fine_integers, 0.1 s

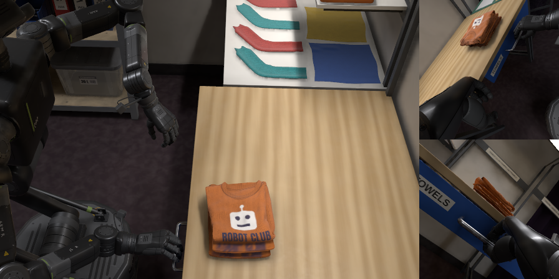R 496 -247 717, 70 -1 -72, 72 5 70, 0, tips 16 40 123, 20 48 122, 7 45 122, -12 47 120, -29 53 110. L 407 92 837, -12 7 -99, -84 52 14, 29, tips 15 -25 124, 21 -69 125, 4 -69 125, -13 -70 122, -28 -72 109. Base. Camera 624 -980 2009, -3 68 -74, 100 4 0
49635,-24724,71699,17188,18016,6908,0,1582,3966,12278,2021,4759,12244,668,4488,12191,-1198,4740,11997,-2868,5274,10991,40691,9201,83661,14879,-26832,-1891,2937,1500,-2475,12426,2100,-6906,12519,406,-6918,12519,-1261,-6997,12152,-2760,-7173,10901,0,0,0

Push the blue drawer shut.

50003,-24763,71984,17282,17949,6939,0,2136,7861,9883,1974,3215,11373,511,4002,11910,-1109,4543,11901,-2712,4850,10870,40687,9197,83668,14886,-26843,-1878,2977,1511,-2442,12432,2098,-6925,12523,408,-6926,12480,-1263,-6990,12155,-2753,-7157,10900,2,11,4
